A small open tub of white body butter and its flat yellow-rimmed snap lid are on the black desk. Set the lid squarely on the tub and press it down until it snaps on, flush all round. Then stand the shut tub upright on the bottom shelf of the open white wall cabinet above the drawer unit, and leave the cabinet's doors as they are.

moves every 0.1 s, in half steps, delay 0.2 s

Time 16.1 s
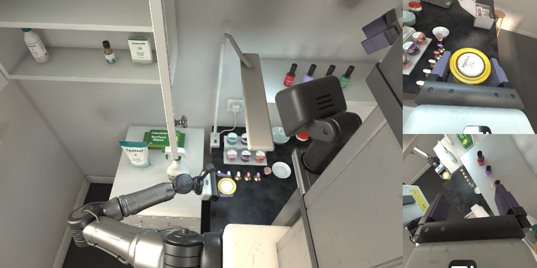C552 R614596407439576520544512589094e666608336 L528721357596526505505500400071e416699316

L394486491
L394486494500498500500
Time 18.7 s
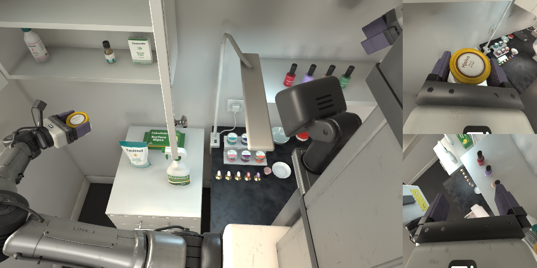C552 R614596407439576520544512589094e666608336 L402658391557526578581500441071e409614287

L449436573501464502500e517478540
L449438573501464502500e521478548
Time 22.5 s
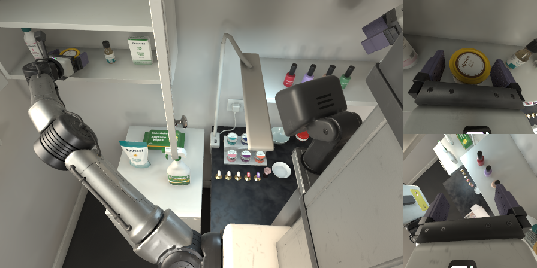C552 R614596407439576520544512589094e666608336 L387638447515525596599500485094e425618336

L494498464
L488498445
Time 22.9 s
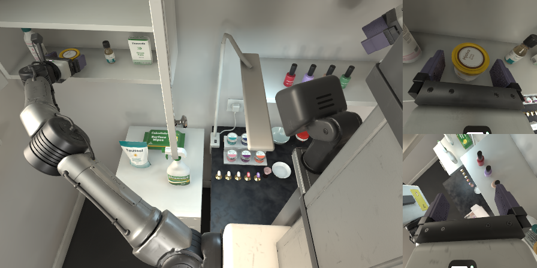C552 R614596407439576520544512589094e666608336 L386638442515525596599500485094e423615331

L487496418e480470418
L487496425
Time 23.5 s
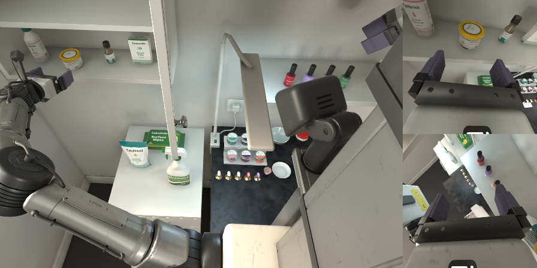C552 R614596407438576520544512589094e666608336 L382637418515525596599500485094e416607307

hold
hold
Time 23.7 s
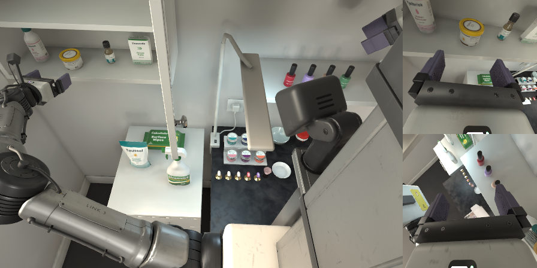C552 R614596407439576520544512589094e666608336 L382636415515525596599500485094e415607303

hold
hold
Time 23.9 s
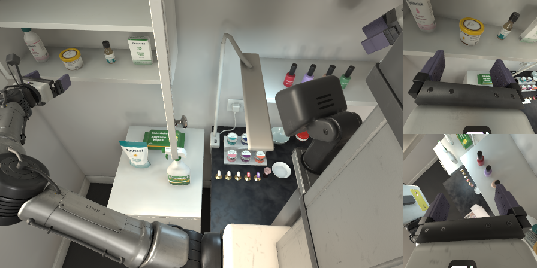C552 R614596407439576520544512589094e666608336 L382637415515525596599500485094e415607302

hold
hold
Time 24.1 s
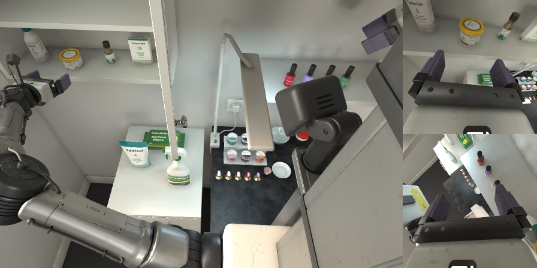C552 R614596407439576520544512589094e666608336 L382637415515525596599500485094e415607302

hold
hold
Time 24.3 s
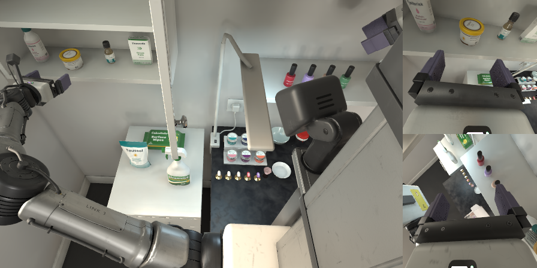C552 R614596407439576520544512589094e666608336 L382636415515525596599500485094e415607302

hold
hold
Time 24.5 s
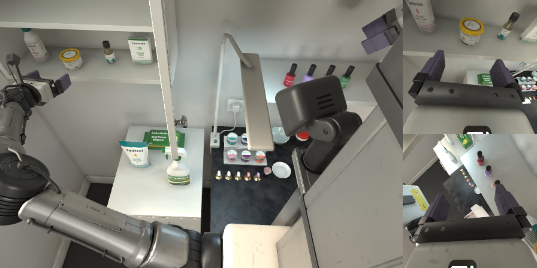C552 R614596407439576520544512589094e666608336 L382636415515525596599500485094e415607302

done
